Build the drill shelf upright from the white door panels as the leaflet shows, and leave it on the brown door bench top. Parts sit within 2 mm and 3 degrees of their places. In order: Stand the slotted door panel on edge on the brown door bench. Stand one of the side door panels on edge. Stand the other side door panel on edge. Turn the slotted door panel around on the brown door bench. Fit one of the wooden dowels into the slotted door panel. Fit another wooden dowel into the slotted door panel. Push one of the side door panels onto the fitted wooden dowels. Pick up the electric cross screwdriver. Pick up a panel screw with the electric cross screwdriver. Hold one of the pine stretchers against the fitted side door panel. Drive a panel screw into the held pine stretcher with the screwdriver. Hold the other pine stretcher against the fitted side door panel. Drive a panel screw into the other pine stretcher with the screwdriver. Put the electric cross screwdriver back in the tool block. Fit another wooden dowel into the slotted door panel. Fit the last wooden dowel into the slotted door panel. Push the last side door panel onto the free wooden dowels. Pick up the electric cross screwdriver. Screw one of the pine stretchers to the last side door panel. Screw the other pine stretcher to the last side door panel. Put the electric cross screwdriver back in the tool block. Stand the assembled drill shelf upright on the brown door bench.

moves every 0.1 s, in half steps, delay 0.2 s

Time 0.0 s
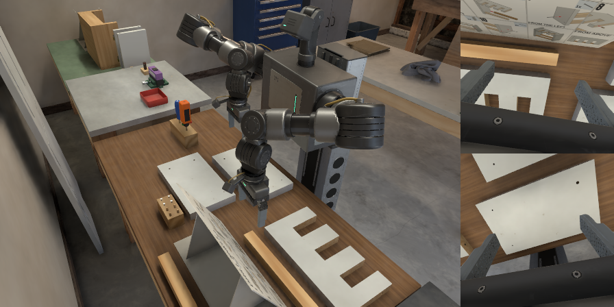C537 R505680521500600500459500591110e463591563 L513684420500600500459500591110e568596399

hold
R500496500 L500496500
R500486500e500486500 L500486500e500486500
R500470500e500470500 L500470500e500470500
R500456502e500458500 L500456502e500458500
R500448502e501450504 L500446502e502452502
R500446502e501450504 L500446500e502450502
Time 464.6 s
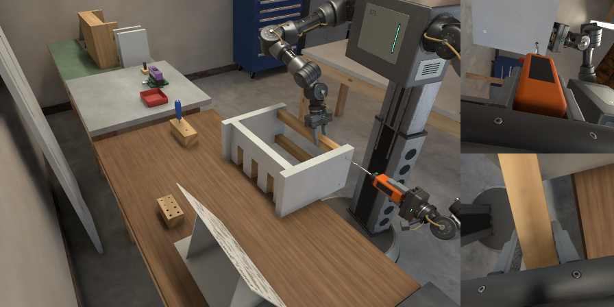C537 R592698531518594471414500449038e543612596 L633695462451498587501400499042e694627417

L496496509500500500500
L496496509
hold
L499498504
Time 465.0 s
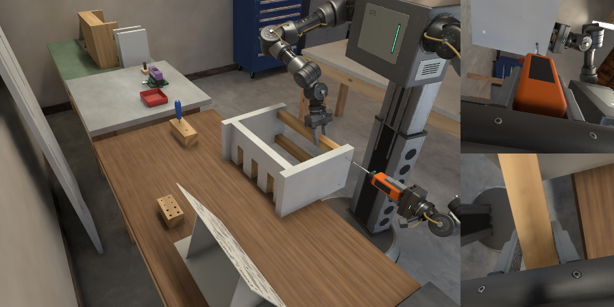C537 R592698531518594471414500449038e543612596 L632695463451500587500400500042e694626416

hold
hold
hold
R502498500 L501498504
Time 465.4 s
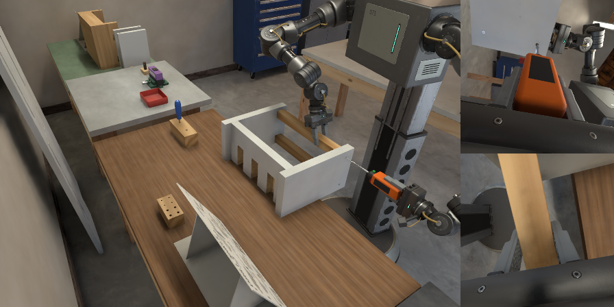C537 R592698531518594471414500449038e543612596 L632695464451500587500400500042e694626416

R504498497 L499498506
R505498495 L498498509
R507498493 L496498509
R510496488 L496498509
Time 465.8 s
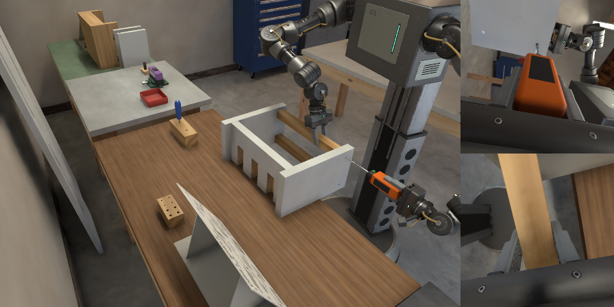C537 R592698531518594471414500449038e543612596 L631695464451500587500400500042e694626416

R512496486 L494498511
R513496483 L492498514
hold
L493496516
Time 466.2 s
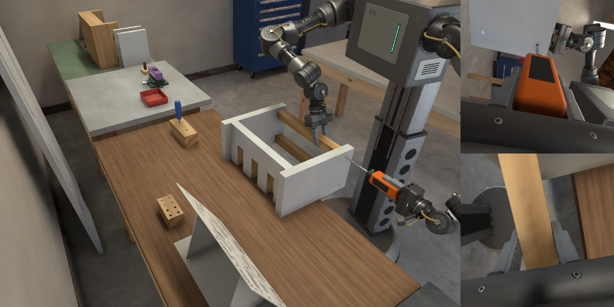C537 R592698531517594471414500449038e543612595 L631695465451500587500400500042e693626416

R515496481
hold
hold
L492498514
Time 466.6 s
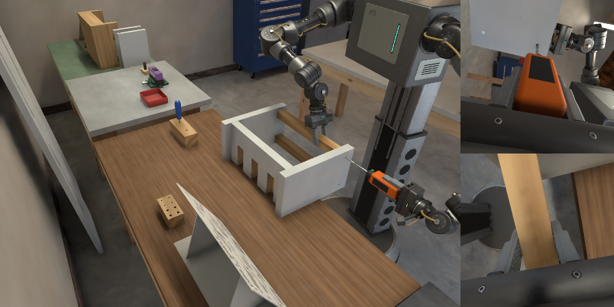C537 R592698531517594472414500449038e543611595 L631695465450501587499400500042e693625416

L491498518
L490498520
L488496523
L488496523
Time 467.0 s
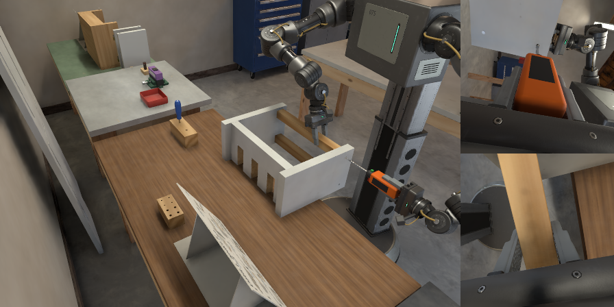C537 R592698531517594472414500449038e543611594 L631695465450501587499400500042e693626416

L486496525
hold
L486496525
L486496525
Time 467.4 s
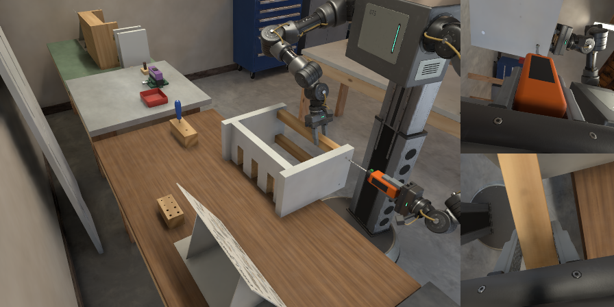C537 R592698531517595472414500449038e543611594 L631695466450501587499400500042e693626416

L486496525
L485496527
hold
hold
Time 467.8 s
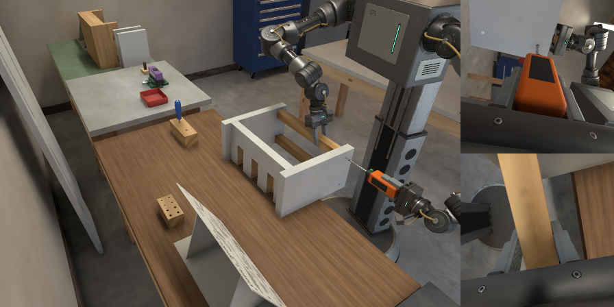C537 R592698531517595472414500449038e543611594 L630695466450501587499400500042e693626416

hold
L485496527
hold
hold
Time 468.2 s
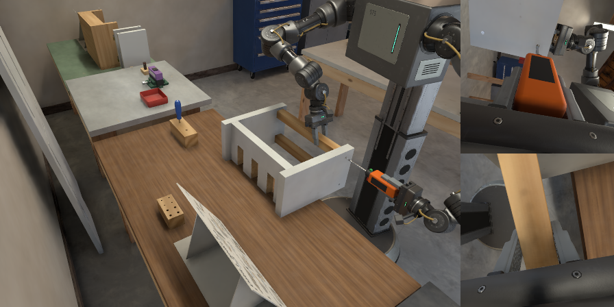C537 R592698531517595472414500449038e543611594 L630695466450501587499400500042e693626416

hold
L485496527
hold
hold
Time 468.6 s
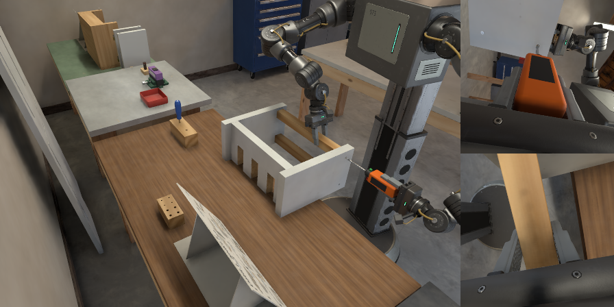C537 R592698531516595472414500449038e543611594 L630695467450500587499400500042e693626416

L485496527
hold
hold
L485496527
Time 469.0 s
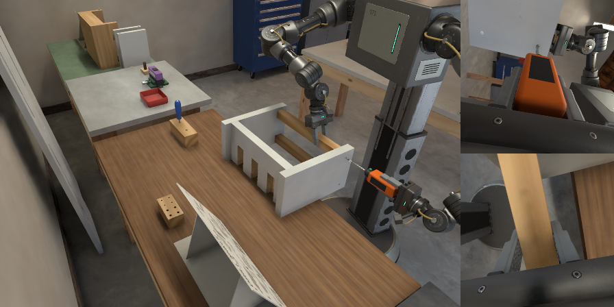C537 R592698531516595472414500449038e543611594 L630695467450500587499400500042e693626416

hold
L485496527
hold
L485496527
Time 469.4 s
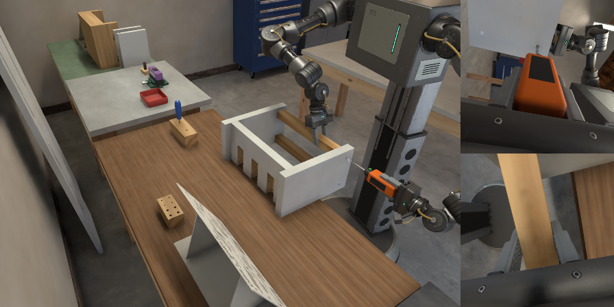C537 R592698531516595472414500449038e543611594 L630695467450500587499400500042e693626416

hold
L485496527
hold
hold
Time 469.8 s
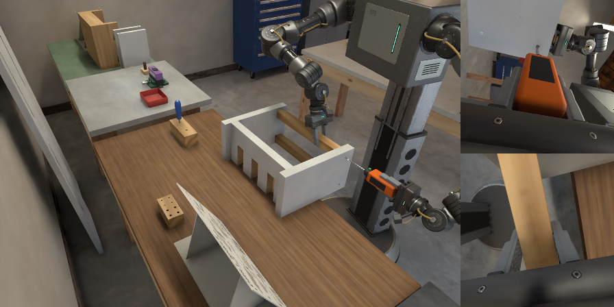C537 R592698531516595472414500449038e543611594 L629695468450500587499400500042e693626416

L485496527
hold
L485496527
hold
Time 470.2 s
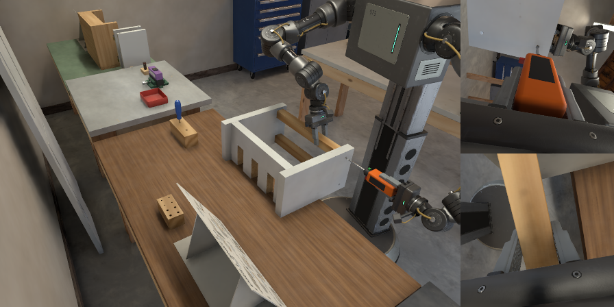C537 R592698531516595472414500449038e543611594 L629695468450500587499400500042e693626416

hold
L485496527
hold
hold
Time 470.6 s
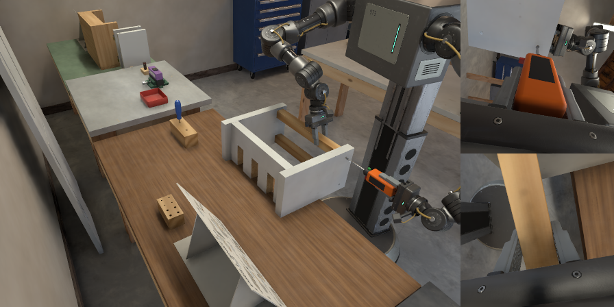C537 R592698531516595472414500449038e543611594 L629695468450500587498400500042e693626416

L485496527
hold
hold
L485496527
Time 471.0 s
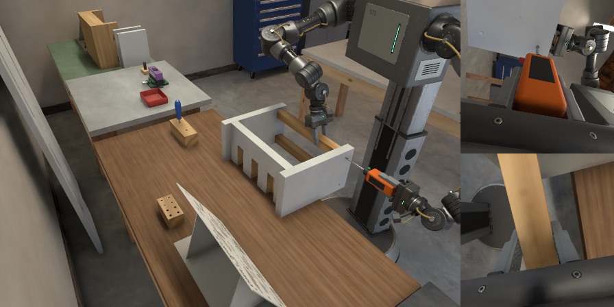C537 R592698531516595472414500449038e543611594 L629695469450500587498400499042e693626416

hold
hold
L485496527
hold
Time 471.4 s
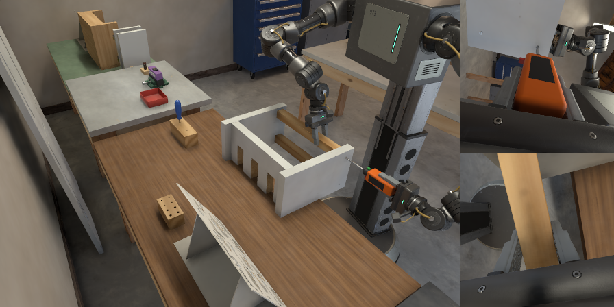C537 R592698531516595472414500449038e543611594 L629695469450500587498400499042e693627416

hold
L485496527
hold
hold
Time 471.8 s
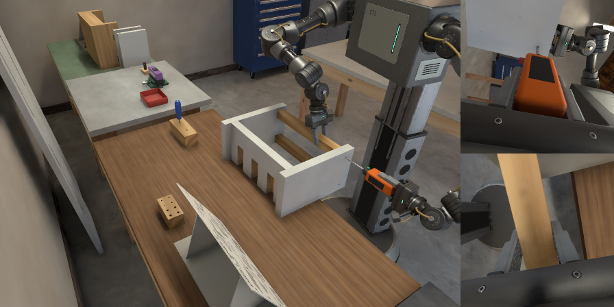C537 R592698531516595472414500449038e543611594 L629695469450500587498400499042e693627416

L485496527
hold
hold
L485496527
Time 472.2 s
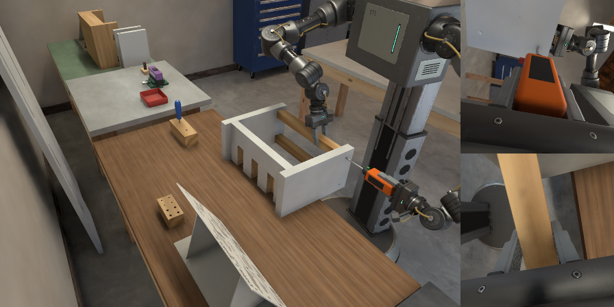C537 R592698531516595473414500449038e543611594 L629695469450500587498400499042e693627416

hold
L485496527
hold
L485496527
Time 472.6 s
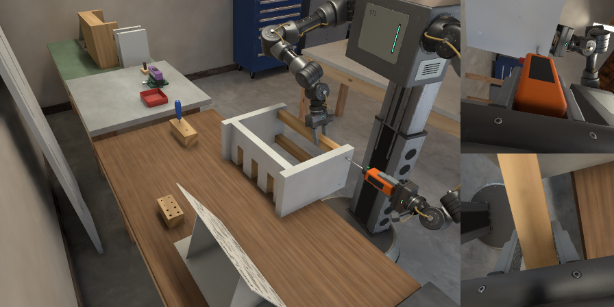C537 R592698531516595473414500449038e543611594 L628695470450500587498400499042e692627416

hold
L485496527
hold
L485496527
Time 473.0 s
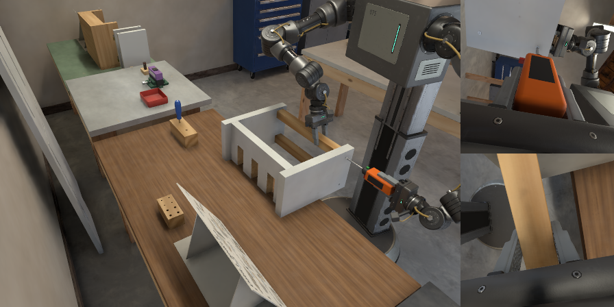C537 R592698531516595473414500449038e543611594 L628695470450500587498400499042e692627416

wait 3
L483496530
hold
hold
R513496483 L485496527
R510496486 L486496525
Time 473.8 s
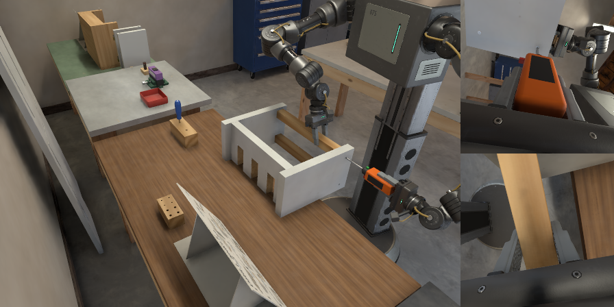C537 R592698531516595473414500449038e543611594 L628695470450500587498400499042e692627416

R508498490 L488496521499500504500
R506498497 L491496516
R504498499 L496496509500500502500
R502498502 L502496500
L510498486
L519498470
L524498463502500500500
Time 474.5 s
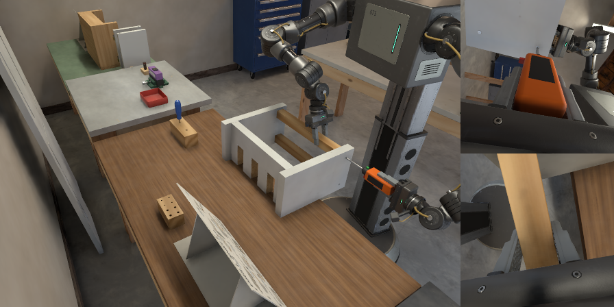C537 R592698530516595472414500449038e543611594 L628695470450500587498400499042e693627416

L522498465
L516498475
L511498484
L507498493
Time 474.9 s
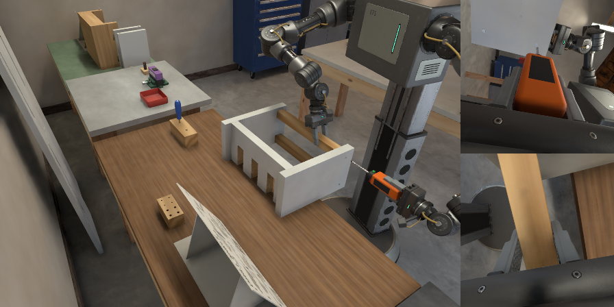C537 R592698530517594471414500449038e543611595 L632695464450500587498400498042e694626416

hold
hold
hold
L496486503495504505500
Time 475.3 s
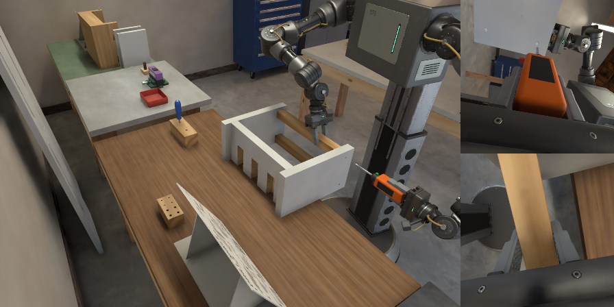C537 R592698530517594471414500449038e543612595 L634695461450500587498400498042e695626416

R502500502500500500518 L491474506490510512500
L481454508483518519500
R500500500500500500528 L473438509479524526500
L469422508474530533500
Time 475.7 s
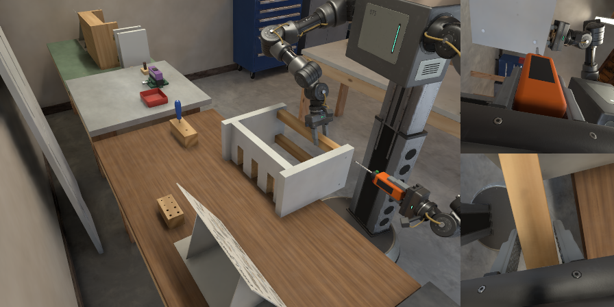C537 R593698531517594471414500449051e543612595 L632692461454501589503400503042e694623415

L465414511469534539500
R500498502 L465410511467536539500
R500496502 L467410510467536539500
R499484506 L467412510469536539500
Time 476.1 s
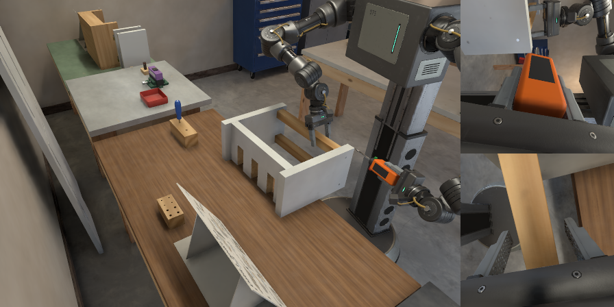C537 R593698530517594471414500449072e543612595 L626677463472510595528406519042e686609408

R496470509 L465412509469536540500
R489444516 L463410507469538540500
R482424526 L463412507469536539500e466454492
R473408538500496500500 L461412507467536539500
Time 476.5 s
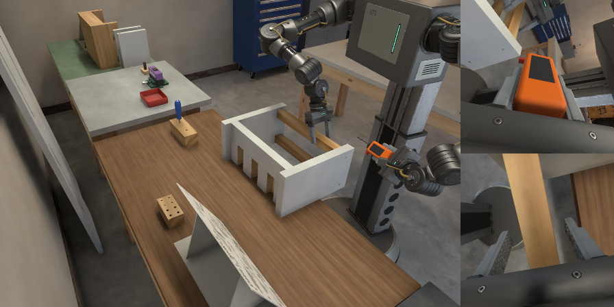C537 R592694532517594471414500449072e542609596 L619660465490527596558423527042e681597405

R464404547498492502500e473408552 L461414507467536541500
R446408561497488505500e474410580 L460418505467536541500
R432416572495482507500e478416608 L458426506469536539500
R420426582494478509500e488430630 L458442506469536539500
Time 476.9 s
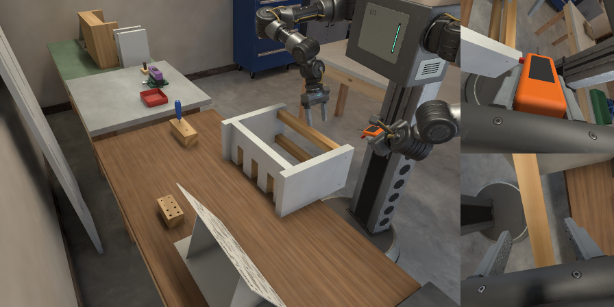C537 R586676540517594471416498446072e537595603 L612643466503547588583449524042e674589404

R413432588494474509500e500438640 L456460506469536539500
R409432590494474511500e511442646 L456480504467536539500
R409434590494474511500e523448642 L456496502467534539500
R409432590492474512500e536450638 L456502502469534540500
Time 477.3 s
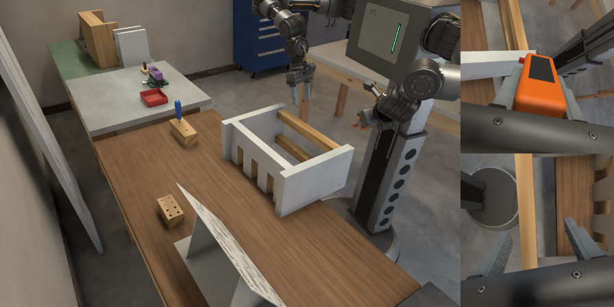C537 R572662554515594469424491436072e535580628 L604633467508565576596475512042e663581404

R411434588494474511500 L458502502469534539500
R409434590494472511500 L455504500467534539500
R409434588494472511500 L451500501467536539500
R416440583494476509500 L450502503470536536500e456474514
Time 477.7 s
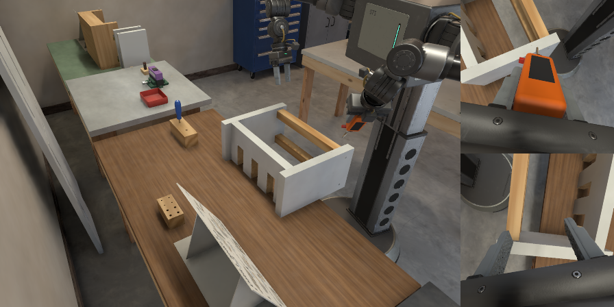C537 R552647575513594467440481422072e542570655 L594634467503583556599505487042e652576406

R426446573494478509500 L446500504472538534500e455460519
R445460555495484507500 L442500505475544529500e444462525
R464474535499490504500 L436498508478548523500e429464534
R481486516500494502500 L429500509480554514500e415454547
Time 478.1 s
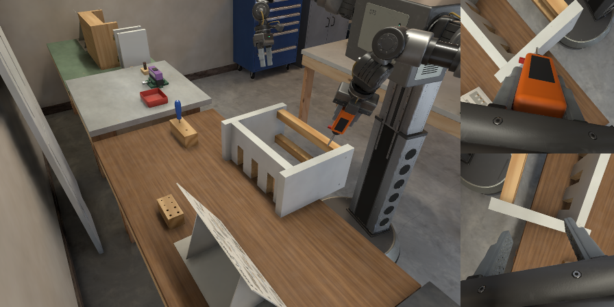C537 R536635591513593465455474415072e551565671 L584634468493592538588524459042e643570409

L423500511481556510500e407450558
L421498511483558507500e408456564
R500500502 L421498515483558507500e412450574
L421498513481558508500e416452581
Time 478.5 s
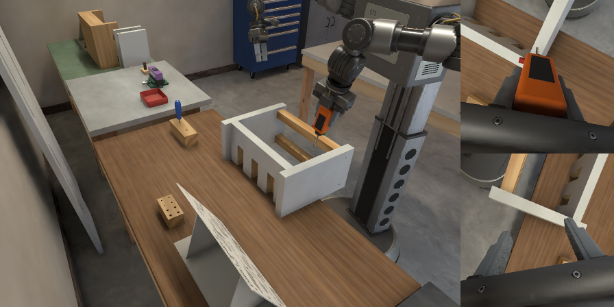C537 R533633594513593465459473413072e553564673 L569635470496596528563524426042e627561418

L421498511481558508500e420462584
L421506511481558508500
L423520511483556507500
L429546509485550507500
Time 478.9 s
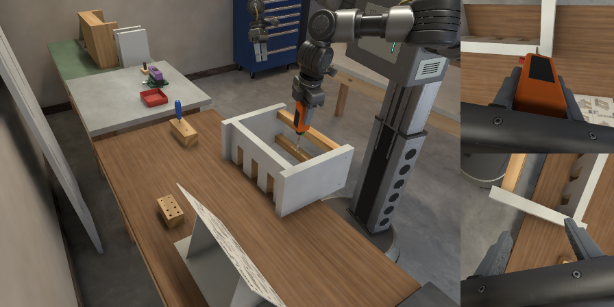C537 R533633594513593465459473413072e553563673 L553635473501599516527516405042e610553434

L434570508487546507500
L445592508487540505500
L454596507489534504500
L468580504493524503500
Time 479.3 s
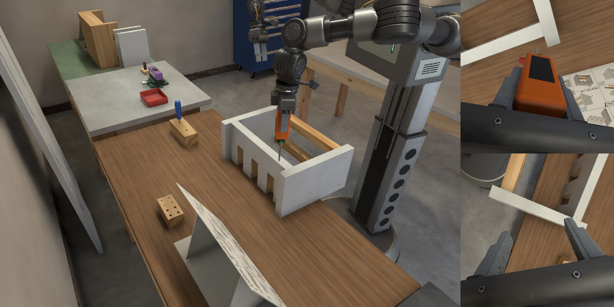C537 R533633594513593465459473413072e553563673 L539646475500600506492506400042e596555450

L480554502496516503500
L492528501
hold
hold
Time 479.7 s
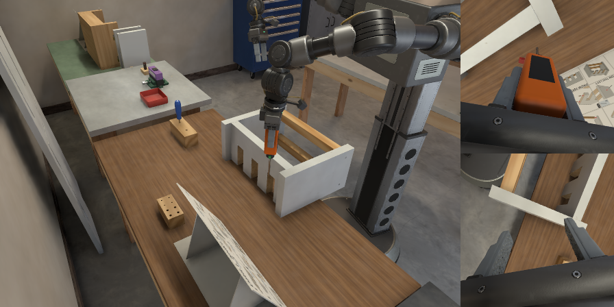C537 R533633594513593465459473413072e553563673 L532659476499600501477501403042e589565458

hold
hold
B501500497
B505500490
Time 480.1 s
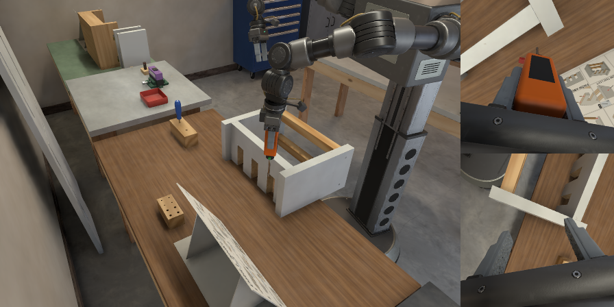C537 R533633594513593465459473413072e553563673 L532661476499600501476501403042e588566459

L500498500498500500500 B511500479
R498502502 L496500503 B516500467
B521499457
L495500507 B526499447
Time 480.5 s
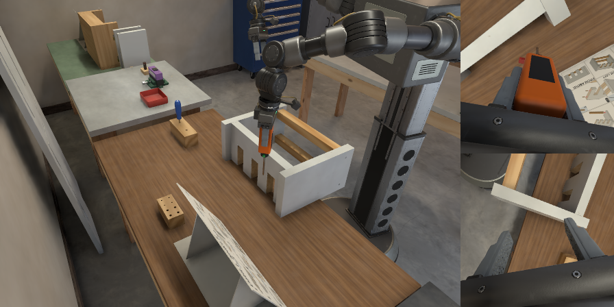C537 R532632599511593465455473415072e554563676 L526661481498600501472500404042e583566461

R499500504 B531498440
R499500504 B533498435
L500496502 B536498430
L500496502 B537497426
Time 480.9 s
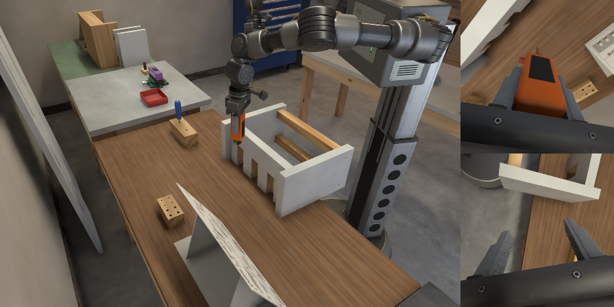C537 R527633619505593463441473424072e562564690 L501661504499600501456500410042e556566473

R502500502 B539497422
B539497424
B538497426
B537497427
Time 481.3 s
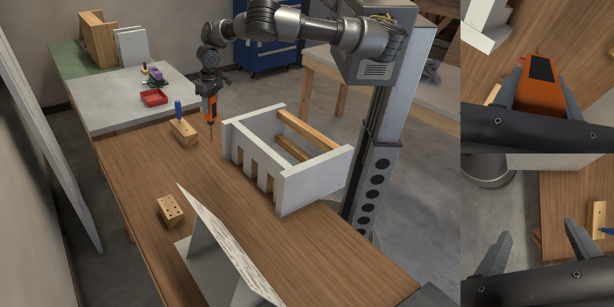C537 R527633646497593463425473439072e578564707 L475661540499600501437500423042e522566497

B534498433
B531498440
B527498446
L502496498 B522499456
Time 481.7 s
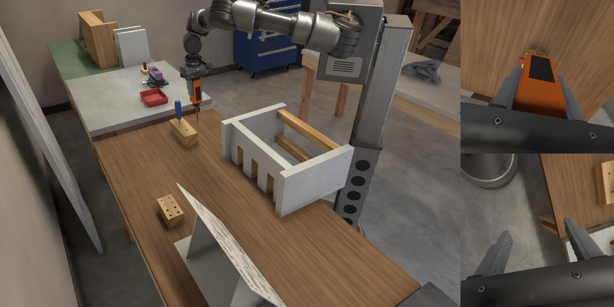C537 R532633671489593464414473457072e595564720 L459661579499600501422500438042e495566527

R502498498 B517499467
L503496493 B513499475
L503496493 B506499487
R501498494 L500496492
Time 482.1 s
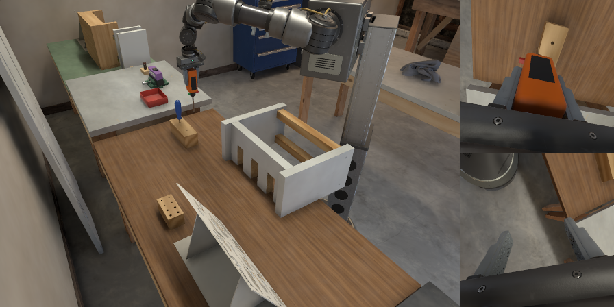C537 R538633685484593466409473468072e608564726 L453661603499600501414500449042e482566549

hold
hold
hold
L501498504
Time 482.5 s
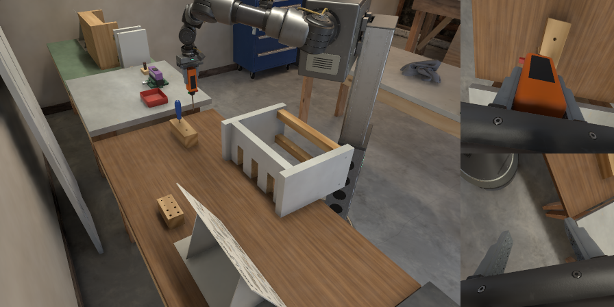C537 R538633686484593466409473469072e609564726 L453661604499600501414500449042e480566552

hold
hold
hold
hold
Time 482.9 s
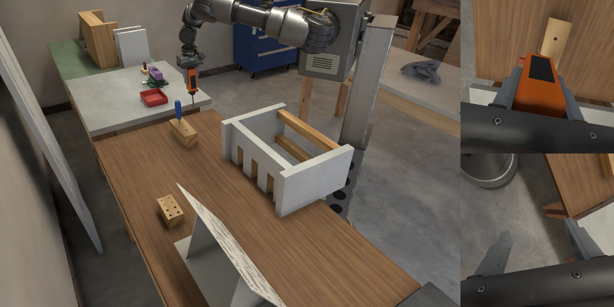C537 R539633686484593466409473469072e609564726 L453661605499600501414500450042e480566552

hold
hold
L496526503 B500500500
L494550503
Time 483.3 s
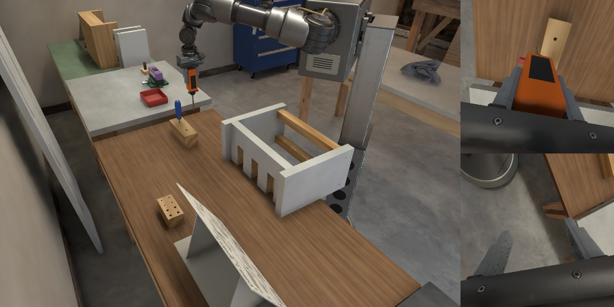C537 R539633686484593466409473469072e609564726 L453661604499600501414500450042e480566552

L496544503
L496516501
hold
hold
